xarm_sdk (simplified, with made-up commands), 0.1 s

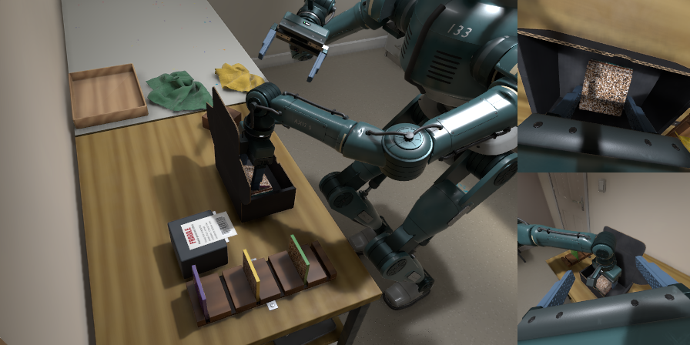R 438 -88 278, 70 63 -35, 71 -65 27, 110. L 557 -14 45, 16 0 -99, 2 100 0, 75. Base. Camera 819 634 725, -29 -66 -70, -92 38 3
right.set_servo_cartesian([437.9, -88.2, 277.6, 142.7, -63.9, 82.2])
right.set_gripper_position(850)
left.set_servo_cartesian([556.9, -14.0, 44.8, 179.9, 9.0, 178.8])
left.set_gripper_position(579)
base.move(0.0, 0.0, 0.0)

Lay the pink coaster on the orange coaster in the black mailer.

right.set_servo_cartesian([438.0, -88.2, 277.9, 142.7, -63.9, 82.2])
left.set_servo_cartesian([556.3, -14.0, 33.7, 179.9, 11.6, 178.9])
left.set_gripper_position(566)
